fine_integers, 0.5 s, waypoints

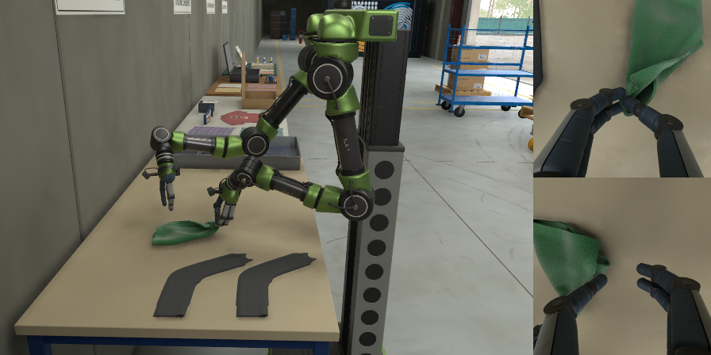R 608 -11 900, -4 6 -100, 39 -92 -7, 40, tips 0 -29 145, 12 28 146, -12 28 147. L 417 100 883, 31 0 -95, 51 -85 16, 0, tips 0 9 144, 12 -3 147, -12 -4 146. Base. Camera 251 1595 1556, 0 -95 -32, -100 -1 2
60795,-1081,90021,-30118,-6153,338,4045,0,-2946,14528,1151,2807,14643,-1152,2810,14674,41692,9969,88291,29036,8348,4564,0,0,883,14388,1151,-348,14670,-1151,-357,14602,0,0,0

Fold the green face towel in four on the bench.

62543,3690,88520,-28693,-10678,490,4084,0,-3037,14521,1151,2813,14703,-1152,2785,14696,41691,9977,88283,29031,8357,4562,22,0,-1675,12881,1152,1894,13349,-1152,1650,13467,0,-7,-3
